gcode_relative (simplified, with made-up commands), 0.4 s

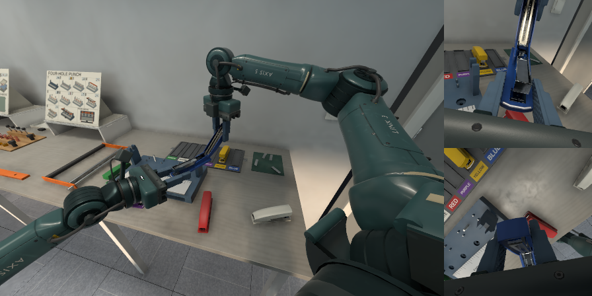R 479 -252 1107, 0 0 -100, -97 -25 0, 30. L 440 -101 1047, 25 -95 -20, -97 -25 0, 34. Base. Camera 107 -44 1342, 72 -41 -55, -49 -87 0

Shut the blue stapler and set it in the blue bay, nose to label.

T1 G91 G1 X-9.4 Y34.6 Z23.4 A0.0 B0.0 C0.0 S26.4
T2 G91 G1 X0.0 Y0.0 Z0.0 A0.0 B0.0 C0.0 S19.6
